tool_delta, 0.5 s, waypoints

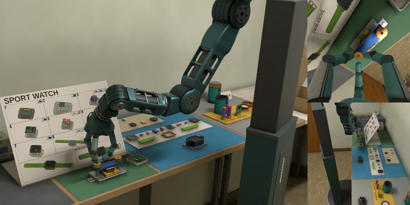R -161 613 1215, -5 100 -1, 77 3 -64, 25, tips 0 -22 151, 19 11 151, -16 9 151. Base. Camera 694, 1 32 95, 100 -5 0

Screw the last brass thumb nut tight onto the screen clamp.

R530515447516469500533t500485501i513508501m483510501 B500500500
